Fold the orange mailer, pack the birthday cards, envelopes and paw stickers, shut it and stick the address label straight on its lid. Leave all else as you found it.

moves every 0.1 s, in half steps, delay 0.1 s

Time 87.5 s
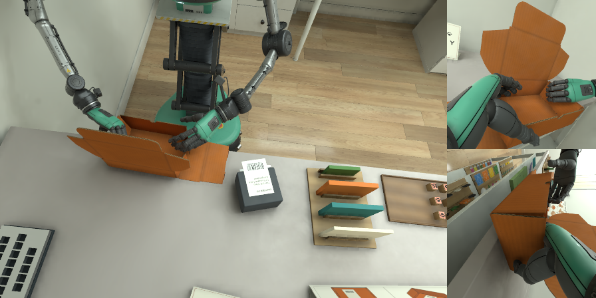C563 R420705346496568427600498493018t515534622i520570624m504565624r488567621l472569609e365629446 L473690359413549506520526594091t515506625i521400625m504400625r488400622l472400605e560683452

R496496501502498511500t502522491i500482495 L531482499
R494496501502498511500t502528487i500481494m501490496 L539488493
R494494501502498511500 L543492492
R496494501500498508500t502530487i500479494m501489496r500497500l500497500 L545492492
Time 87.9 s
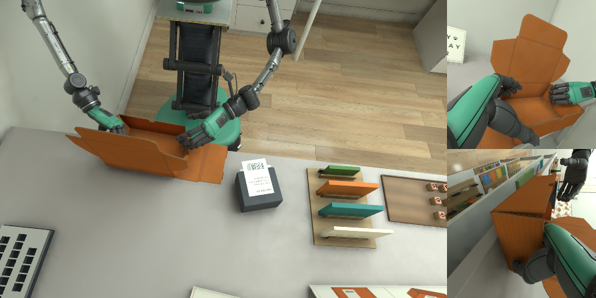C563 R419704347493568427600505495017t517533623i521568624m504563624r488564621l472566609e366624444 L480686358413549506520526594091t515506625i521400625m504400625r488400622l472400605e564681453

R500494500t501530487 L545492490
L535492492
R500496500t500531486i499480493m500488496r500498500l501498500
Rr500497500l501497500
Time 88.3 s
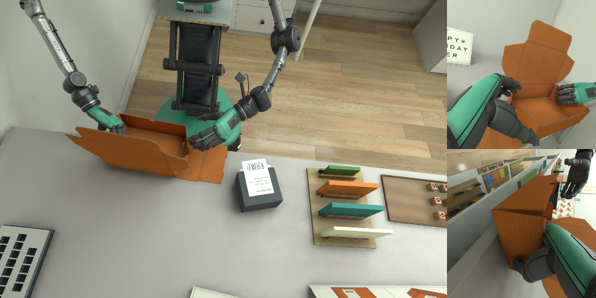C563 R419703347491568427600508495010t517537622i522563624m505560623r488561621l472564609e366621443 L488685357413549506521526594091t515506625i521400625m504400625r488400622l472400605e567680454

R500498500
Rt500519491i499490497m500491497r500497500l500497500
Rt500516494i499492498m500492498
hold
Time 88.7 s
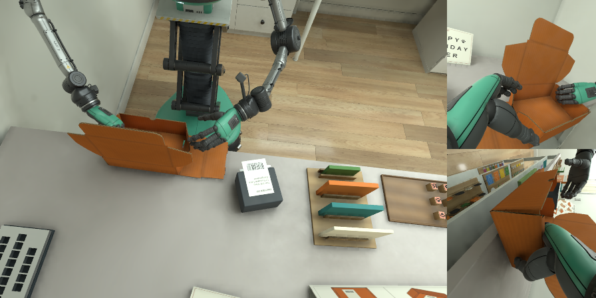C563 R419703347491568427600508495004t515540622i521559623m504558623r488558622l473560609e366621443 L488685357413549506521526594091t515506625i521400625m504400625r488400622l472400605e567680454

Rt500518493i500490497m500491497r500498500l500498500
hold
R500496502t501520492i500490497m501491497r500497500l500498500
hold
Rt501521491i499490496m501490496r500496498l500498500
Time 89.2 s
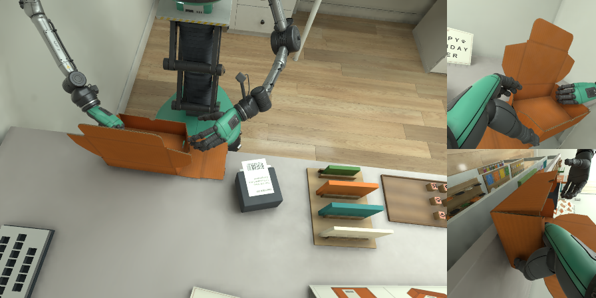C563 R419703347491568427600508496004t515539623i521558624m504557624r487557622l473558609e366620443 L488685357413549506521526594091t515506625i521400625m504400625r488400622l472400605e567680453

Rr501495498
hold
R500500500t501524489i500489496
R500504500t500523490
